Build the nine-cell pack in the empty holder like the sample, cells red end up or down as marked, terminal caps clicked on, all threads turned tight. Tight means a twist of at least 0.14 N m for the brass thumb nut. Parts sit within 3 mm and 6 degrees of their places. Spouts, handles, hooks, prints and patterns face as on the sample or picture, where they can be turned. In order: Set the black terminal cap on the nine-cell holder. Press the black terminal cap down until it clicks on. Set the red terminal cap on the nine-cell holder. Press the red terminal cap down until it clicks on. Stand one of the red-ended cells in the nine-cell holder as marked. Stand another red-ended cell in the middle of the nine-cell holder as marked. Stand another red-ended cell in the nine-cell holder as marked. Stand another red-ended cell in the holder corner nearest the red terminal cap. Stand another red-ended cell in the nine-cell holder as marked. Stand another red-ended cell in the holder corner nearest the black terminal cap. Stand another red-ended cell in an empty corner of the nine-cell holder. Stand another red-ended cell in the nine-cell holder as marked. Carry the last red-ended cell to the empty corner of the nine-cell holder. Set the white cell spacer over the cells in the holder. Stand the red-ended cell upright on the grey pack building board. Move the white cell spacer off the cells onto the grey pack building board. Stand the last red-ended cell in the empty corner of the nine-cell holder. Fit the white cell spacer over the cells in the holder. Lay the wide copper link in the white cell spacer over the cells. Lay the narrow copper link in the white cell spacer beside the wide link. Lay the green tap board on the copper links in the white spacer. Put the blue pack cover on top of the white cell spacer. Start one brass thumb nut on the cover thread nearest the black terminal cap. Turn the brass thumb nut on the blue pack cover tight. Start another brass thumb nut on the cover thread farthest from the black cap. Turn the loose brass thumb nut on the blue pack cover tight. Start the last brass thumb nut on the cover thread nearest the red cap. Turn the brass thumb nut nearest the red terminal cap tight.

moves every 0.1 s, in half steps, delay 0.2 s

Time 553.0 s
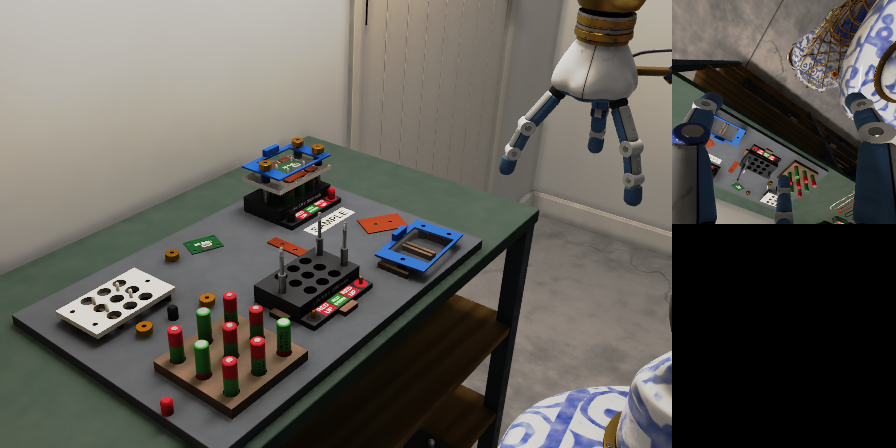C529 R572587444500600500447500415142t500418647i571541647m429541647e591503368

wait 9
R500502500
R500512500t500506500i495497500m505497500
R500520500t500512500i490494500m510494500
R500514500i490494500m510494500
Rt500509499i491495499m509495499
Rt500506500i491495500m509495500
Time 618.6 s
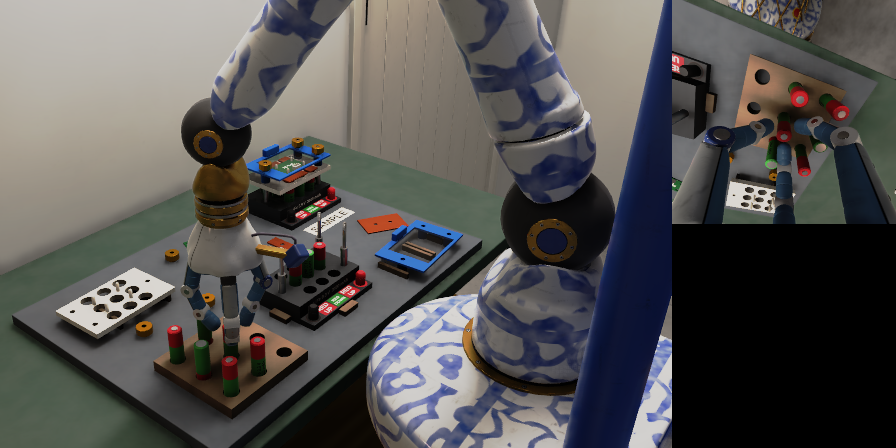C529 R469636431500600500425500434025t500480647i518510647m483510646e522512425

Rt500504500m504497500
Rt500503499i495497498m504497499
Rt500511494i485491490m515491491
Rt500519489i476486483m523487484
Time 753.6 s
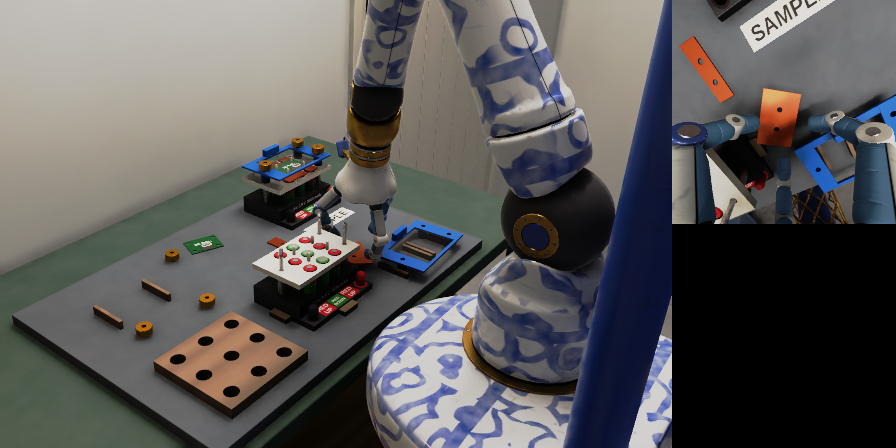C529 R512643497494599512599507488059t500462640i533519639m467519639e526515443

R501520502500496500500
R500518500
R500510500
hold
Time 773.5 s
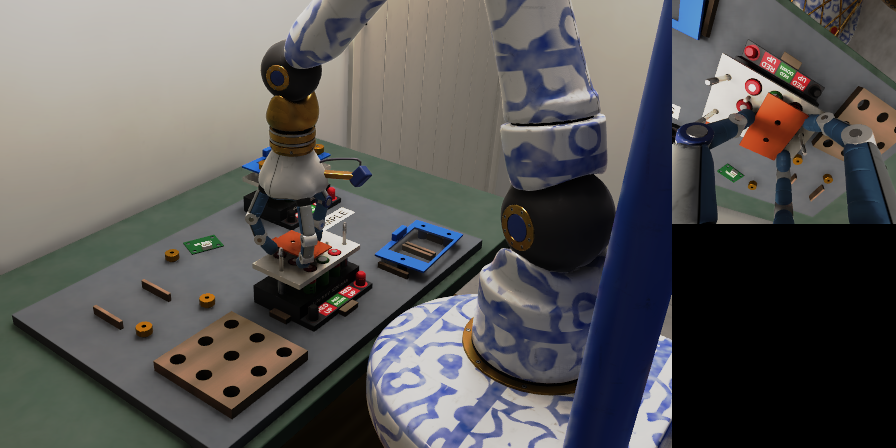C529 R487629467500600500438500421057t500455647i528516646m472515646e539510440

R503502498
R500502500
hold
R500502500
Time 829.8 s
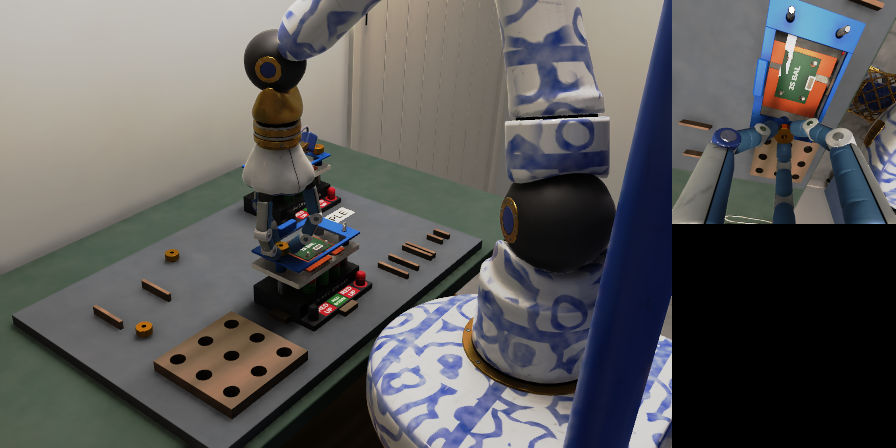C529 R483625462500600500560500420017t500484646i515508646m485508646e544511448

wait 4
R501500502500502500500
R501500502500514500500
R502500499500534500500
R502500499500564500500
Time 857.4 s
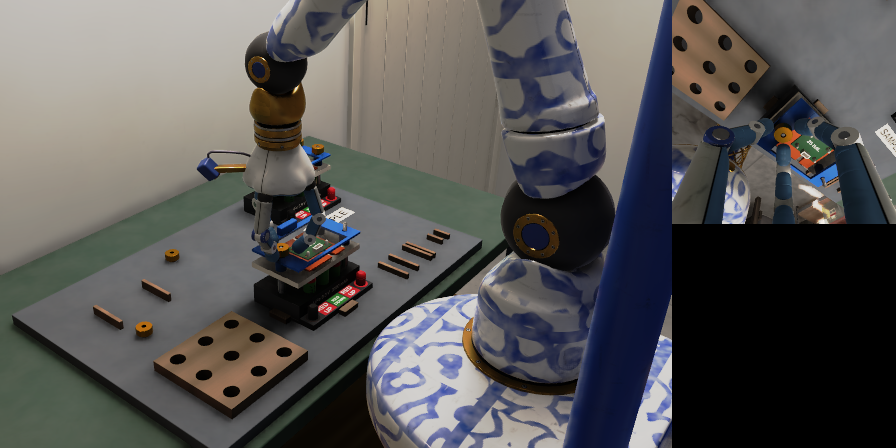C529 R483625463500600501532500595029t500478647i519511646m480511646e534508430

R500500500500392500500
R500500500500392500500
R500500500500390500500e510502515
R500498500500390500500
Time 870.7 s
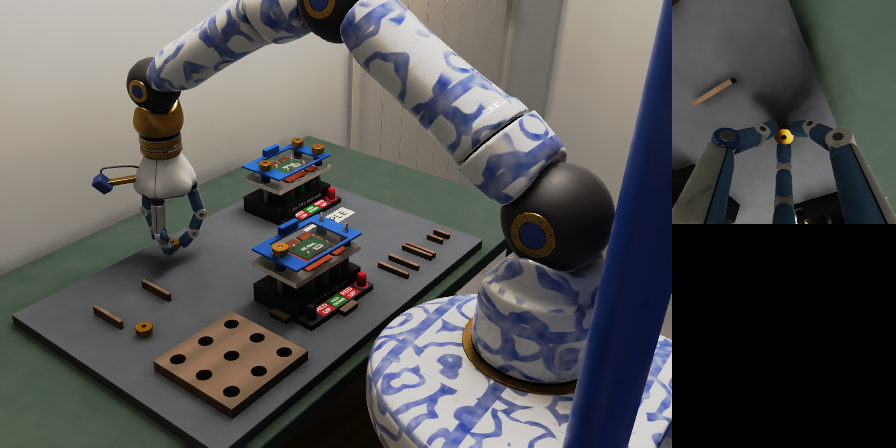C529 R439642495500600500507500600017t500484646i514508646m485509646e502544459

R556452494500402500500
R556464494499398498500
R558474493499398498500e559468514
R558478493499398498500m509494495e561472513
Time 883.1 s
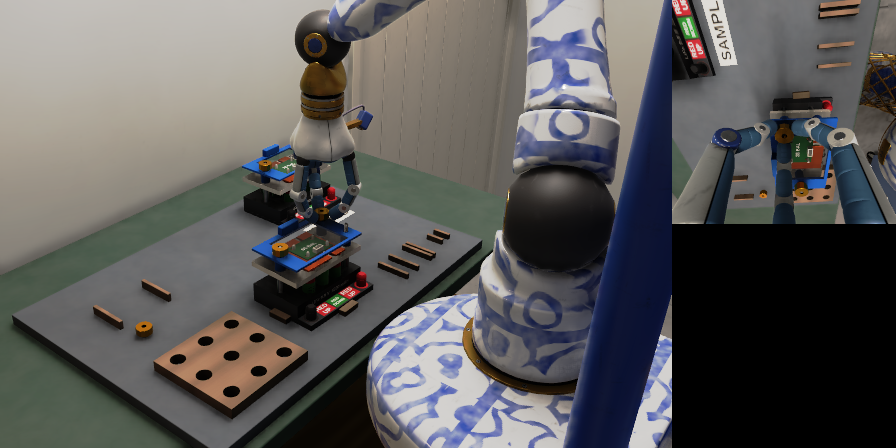C529 R497625488500600500523500403020t500483647i516510647m484510647e560519463

R502498499500600500500t500507497i493496496m508495496
R500498500500602500500t500507497i492495496m509495496
R500498500499602498500t500508496i491495495m510494495
R499498498499602498500
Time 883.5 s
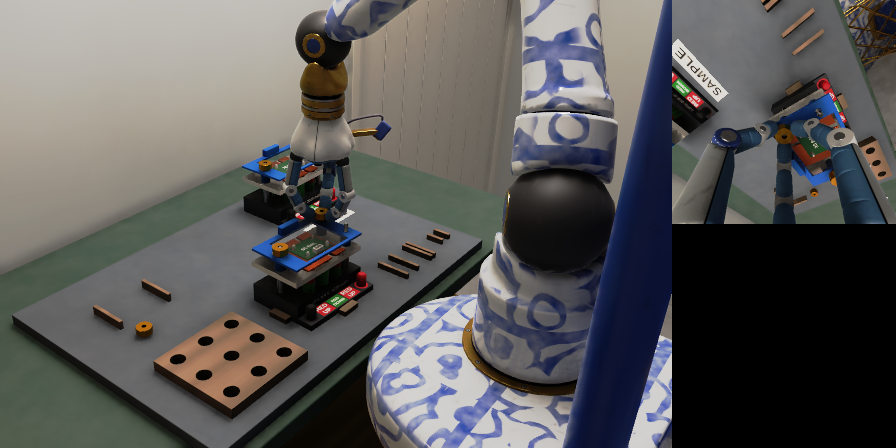C529 R497625488499600500468500405018t500484647i515509646m485509646e557516458

R500498500502602499500m509494495
R500498500502602499500
R500498500500602500500e484494487
R500498500500602500500
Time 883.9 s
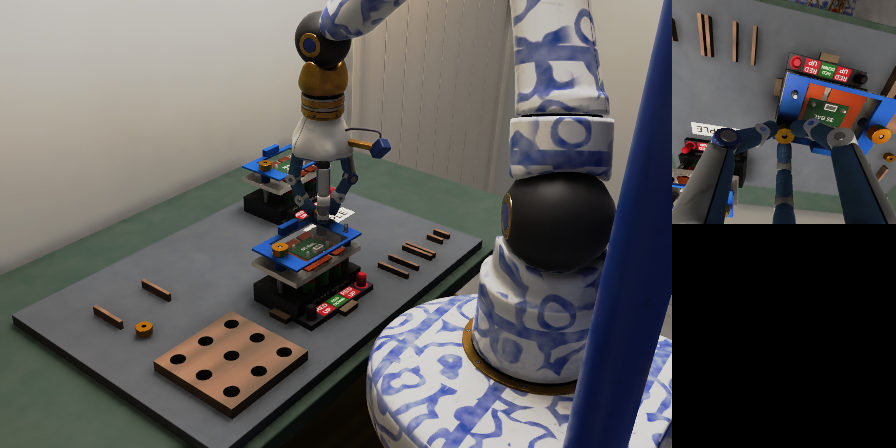C529 R497625488500600500411500455018t500484646i515509646m485509646e551513453

R500498500500602500500
R500498500500602500500
R500498500500602500500
R500498500500602500500
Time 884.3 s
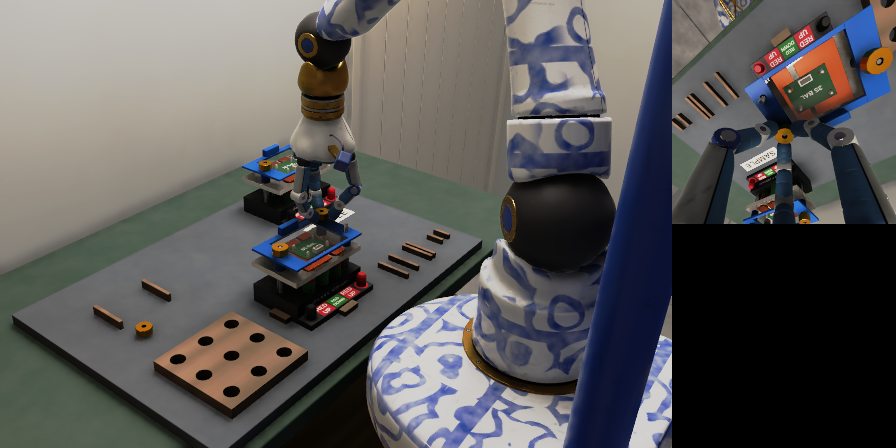C529 R497625488500600500405500530018t500484646i515509646m485509646e547512450

R501498502500602500500
R501498502500602500500
R501498502500602500500
R501498502500602500500e491498494
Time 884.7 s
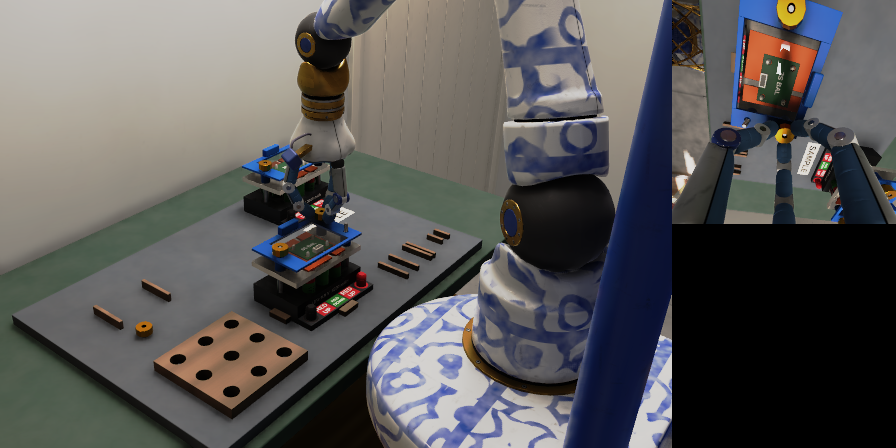C529 R497625488500600500453500588018t500484646i515508646m485509646e544511446

R501498502501602497500
R501498502501602497500
R501498502500602500500
R501498502501602502500
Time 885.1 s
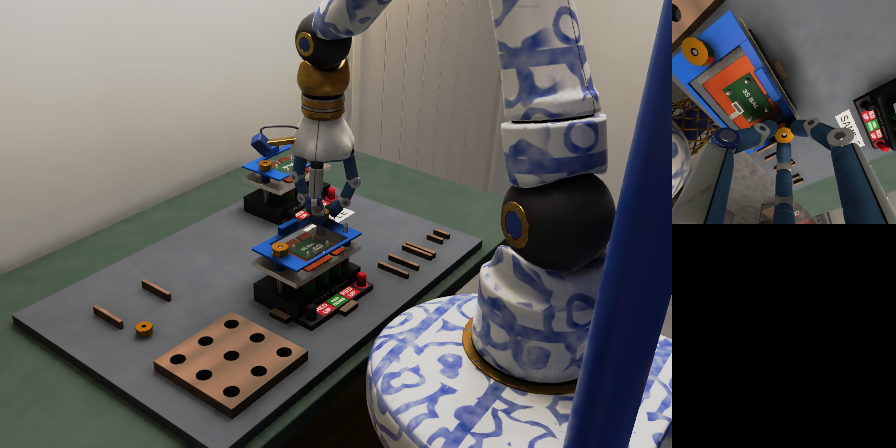C529 R497625488500600500538500593018t500483646i515508645m485508646e540510444

R501498502502602499500
R501498502501602497500
R501498502500602500500
R503498501500602500500
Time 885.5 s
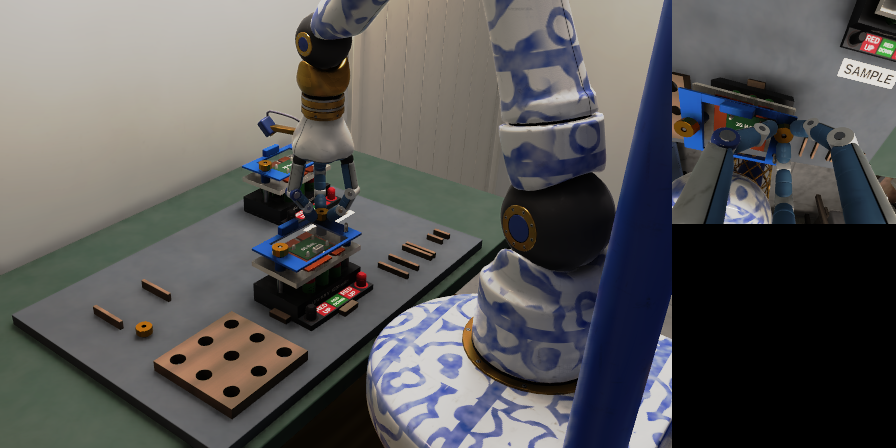C529 R497625488500600500587500548018t500483647i515508645m485508646e538510442

R503498501502602499500e496500493
R501498502501596497500i492497497m509496496
R503498501500560500500
hold
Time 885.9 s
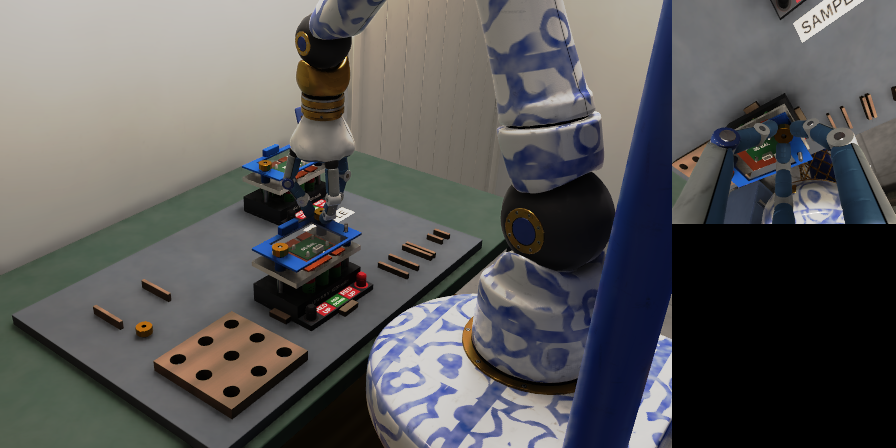C529 R497625488500600500596500473018t500483646i514508645m485508646e536510440

R503498501500502500500t500509496i493495496m510495495
hold
Rt500507497i495496497m508496496
R502498499500496500500t500502499i498499499m503499499
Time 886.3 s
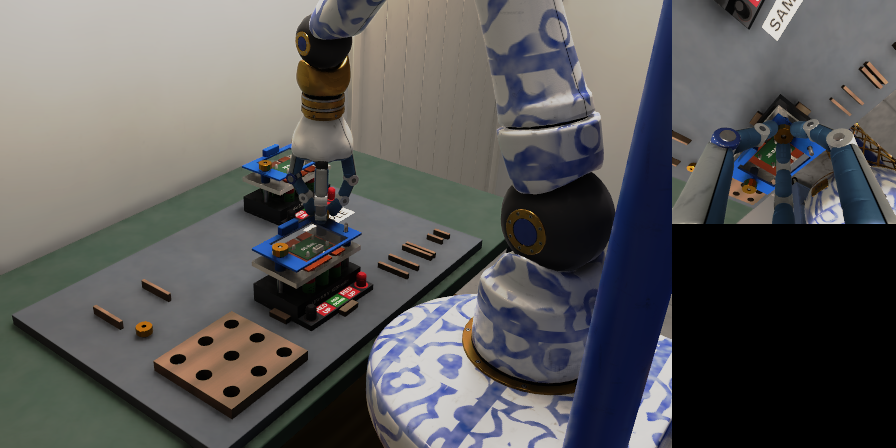C529 R497625488500600500586500449018t500483646i514509645m484508646e536510440

R502500499500488500500t500499500i500501500m499500500
R502500499500474500500t500499500i501501500m499501500
R500498500500456500500t500498500i502501500m498502500
R500498500500428500500t500498500i503501500m498502500
R500500500500404500500t500497500m497502500
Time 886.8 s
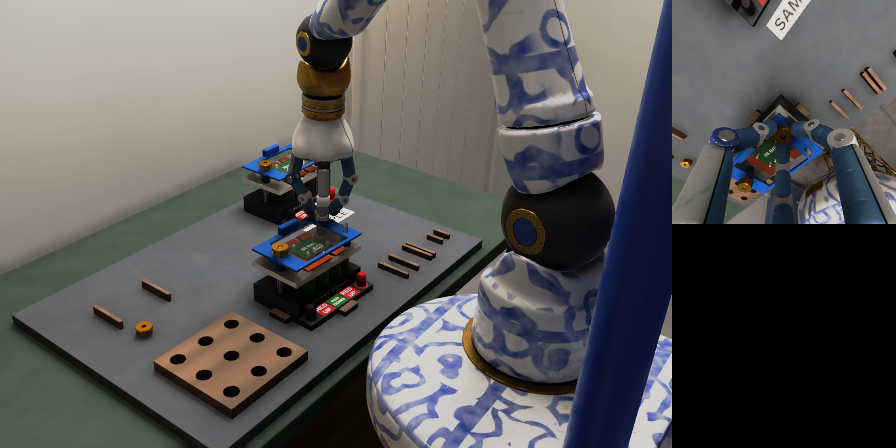C529 R497625488499600500590500457020t500482647i514510646m483508646e536510440

R500500500500392500500i502501500m499501500
R500500500500390500500t500497500i502501500
R500500500500392500500m500501500
R500500500500392500500i502501501
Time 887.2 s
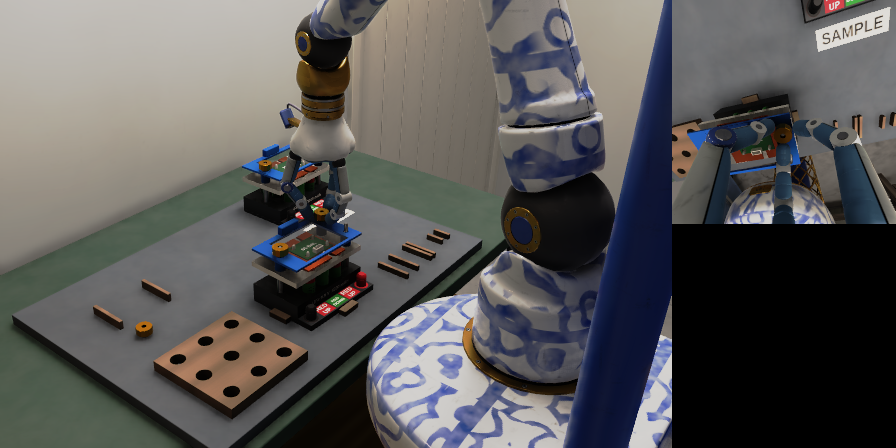C529 R497625488500600500598500522026t500479647i517511646m480510646e538510441

R500500500498390501500i502500501e519502514
R500500500498390501500
R500498500500392500500
R499498498500392500500
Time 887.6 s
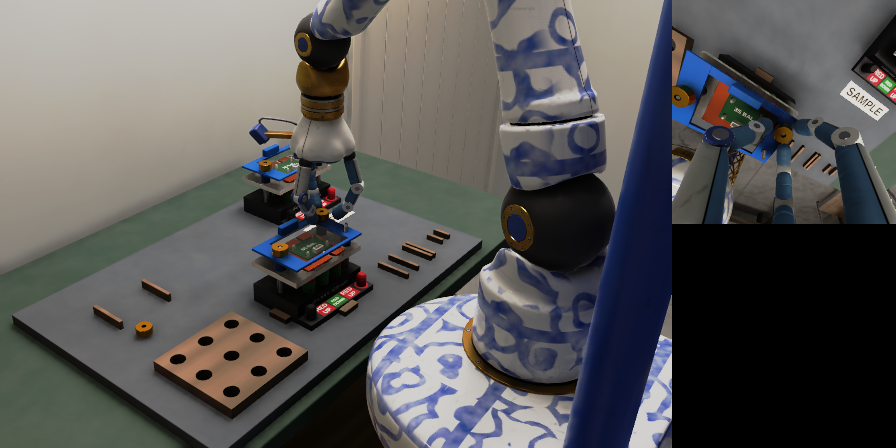C529 R497625488500600500550500587029t500477647i519512646m481511646e540511444

R500500500498392501500
R501500502498392501500
R500500500500390500500
R499500498500390500500e519504518
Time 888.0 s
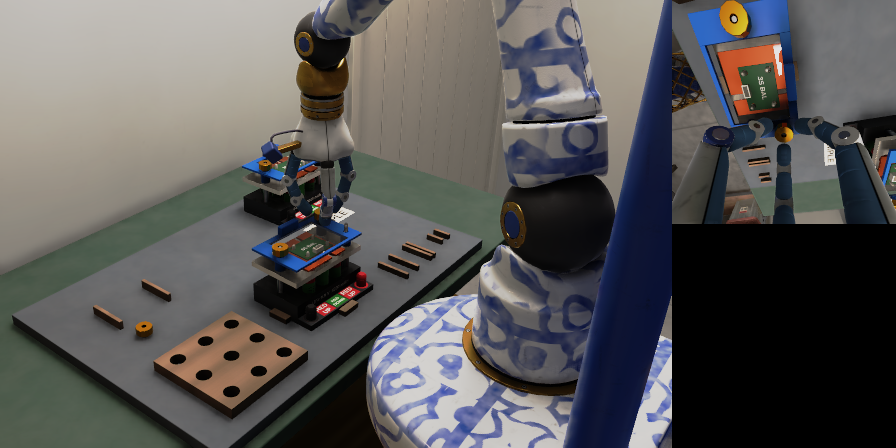C529 R497625488500600500471500596029t500477647i520511647m481511646e543511446

R500500500500392500500
R501500502500392500500
R500500500500390500500
R500500500498392501500
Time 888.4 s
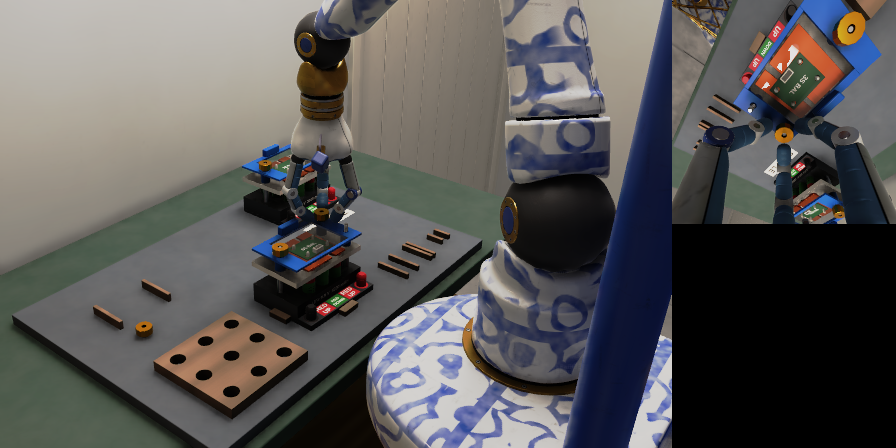C529 R497625488500600500406500533029t500477647i520511647m481511646e548512450

R500500500498392501500
R500500500500390500500e524510522
R500498500500390500500
R500500500500392500500
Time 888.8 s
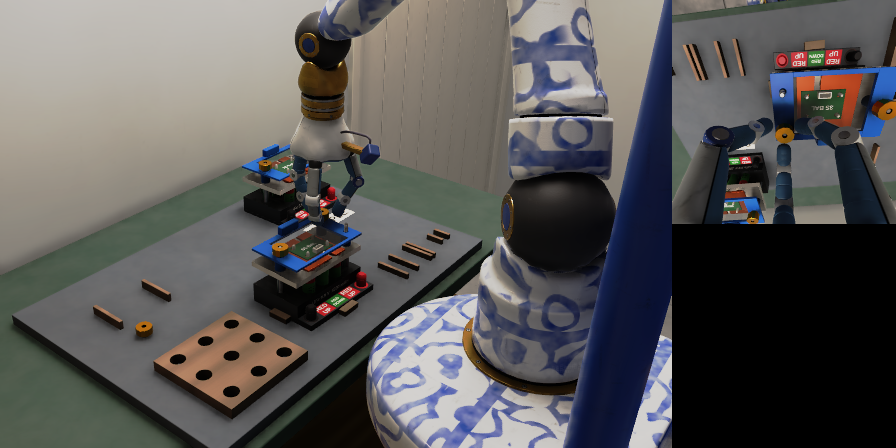C529 R497625488500600500407500463029t500477647i520511647m481511646e551513453

R500500500500392500500
R500500500500392500500e531518530
R502500499500392500500
R500500500498398501500
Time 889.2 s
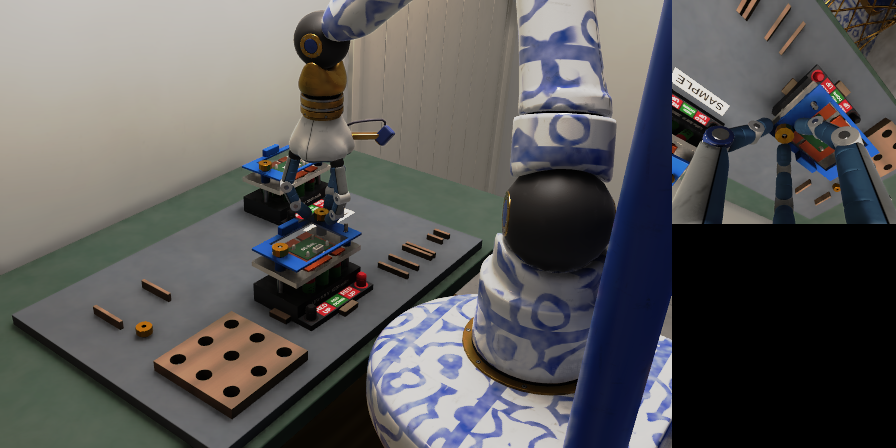C529 R497625488500600500465500406029t500477647i520511647m481511646e556516458

R499500498498438501500
R500500500500478500500
hold
hold
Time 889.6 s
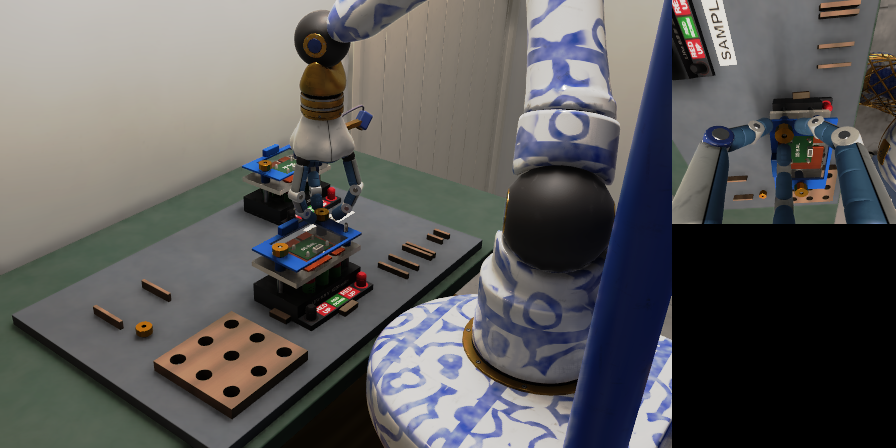C529 R496625488500600499532499405029t500477647i520511647m480511646e561520464

Rt500503500i498499500m502499500
Rt500506500i496498500m504498500
R500498500501504502500
R500498500501508502500t500505500i496498500m504498500
R502500499500518500500t500501500i498499500m502499500
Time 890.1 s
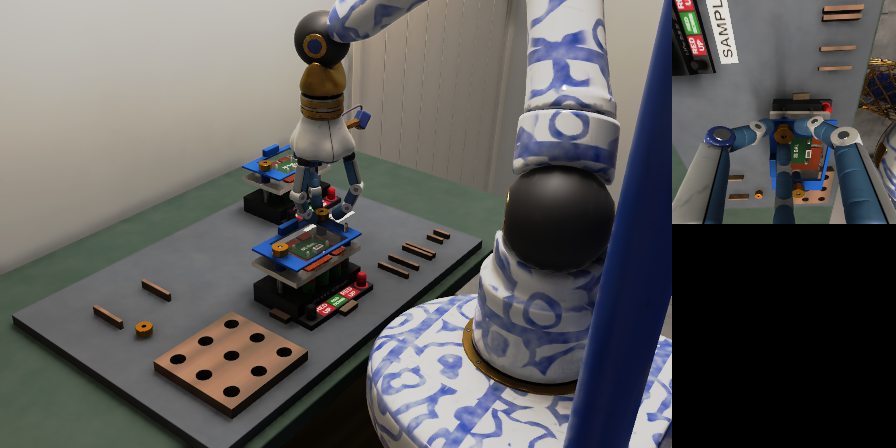C529 R497625488500600500533500406026t500479647i518511647m482511646e561520464

R500500500499534498500t500504498i496498498m504498498
R500500500500562500500i496498498m504497498
R500500500500588500500t500505498i495497498m505496498
R500500500500600500500t500505498i494497497m505495497
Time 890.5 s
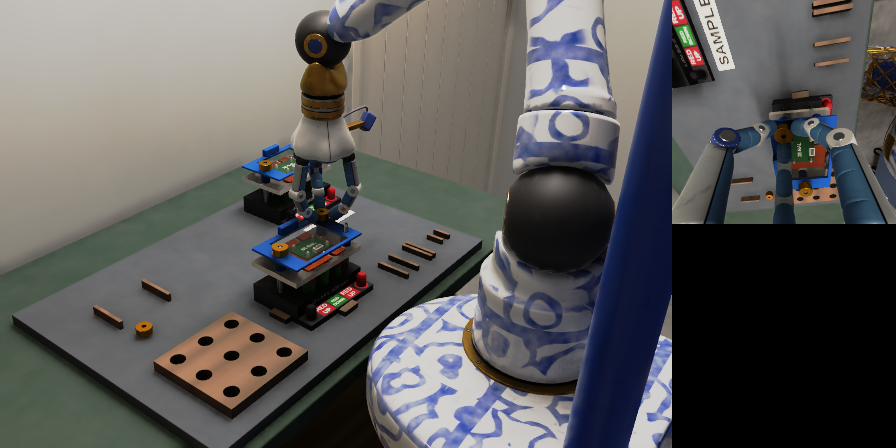C529 R497625488500600500519500402020t500483647i515509647m484510647e560519463

R500500500500602500500t500506498i493496497m507495497
R500498500500602500500t500507497i492495496m507494496
R500498500500602500500i491495496m508494496e481490482
R500500500500602500500t500508496i490495495m509493495
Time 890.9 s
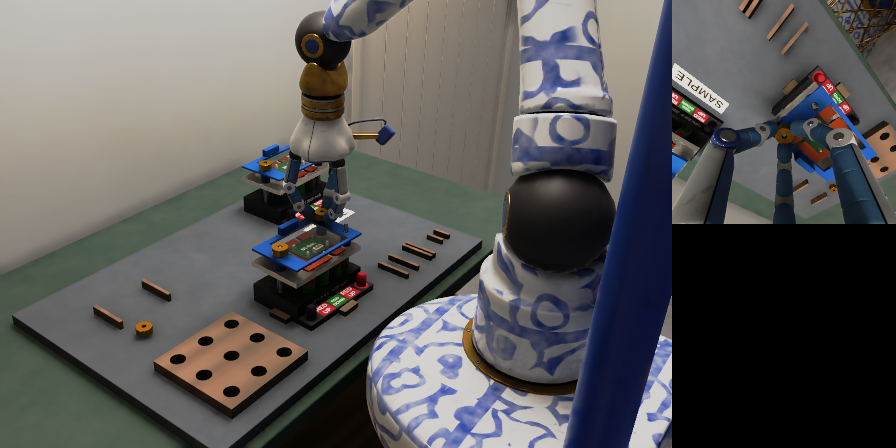C529 R497625488500600500450500413018t500484646i515508646m485509646e555515457

R500500500500602500500t500509496i489495495m510493495
R500498500499602498500
R500498500499602498500
R501500502500602500500
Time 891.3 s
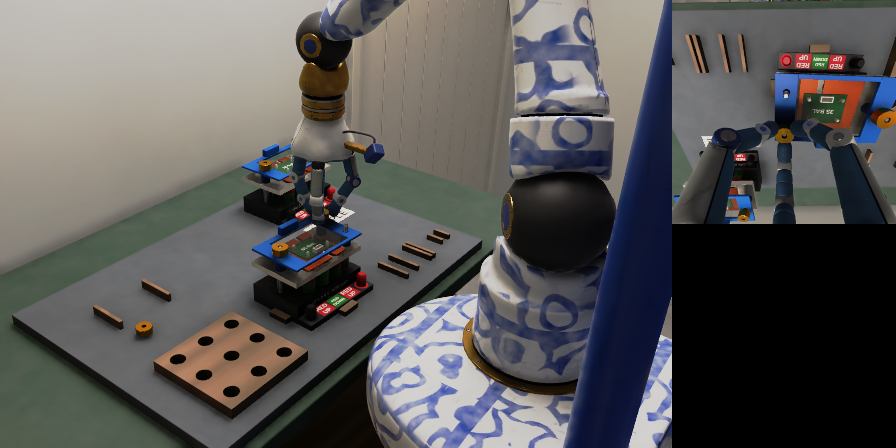C529 R497625488499600500404499474017t500484646i514508646m485509646e550513452

R501500502502602499500
R500500500502602499500
R500500500500602500500
R501498502500602500500
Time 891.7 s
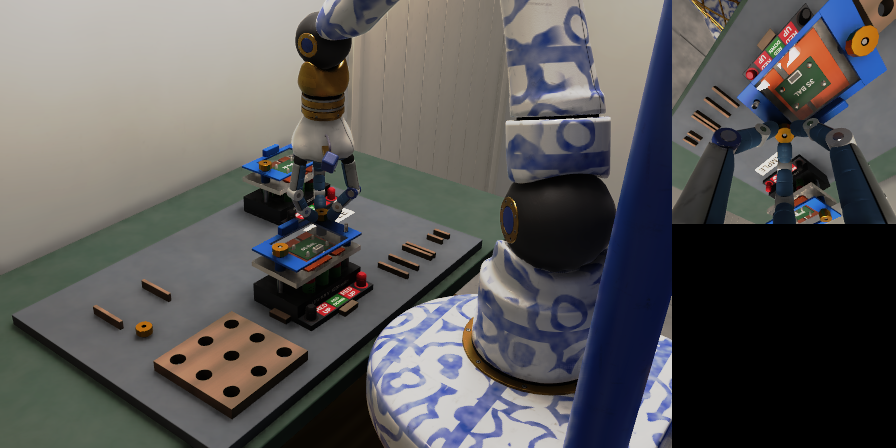C529 R497625488500600500413500549017t500484646i515508646m486509646e546511448

R501500502500602500500e493498493
R501500502500602500500
R501500502500602500500
R500500500500602500500m508493495
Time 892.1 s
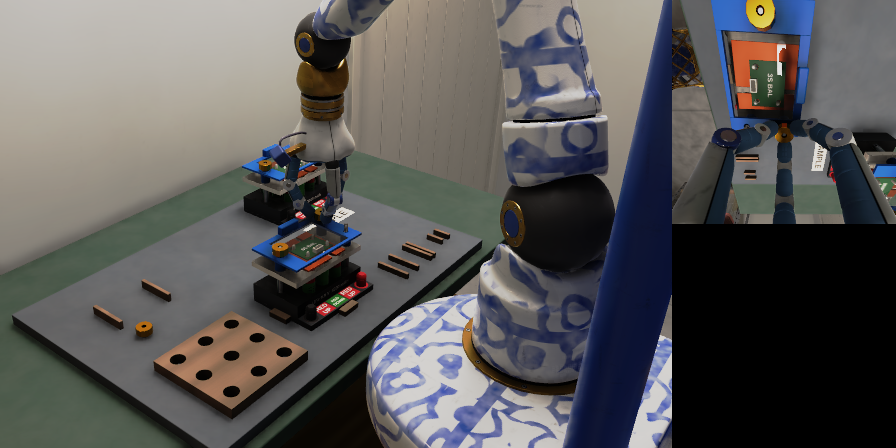C529 R497625488500600500472500596017t500484646i515508646m486509646e543511446

R501500502500602500500
R501500502499602498500
R500498500501602497500
R500500500502602499500
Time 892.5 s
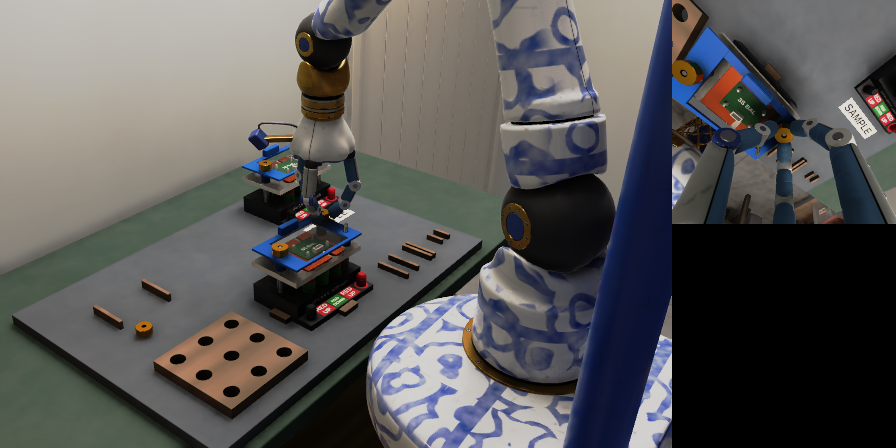C529 R497625488499600500547501588017t500484647i515508646m486508646e540510444

R501500502500602500500
R501500502500602500500
R500500500502602499500e494500494
R502498499502602499500
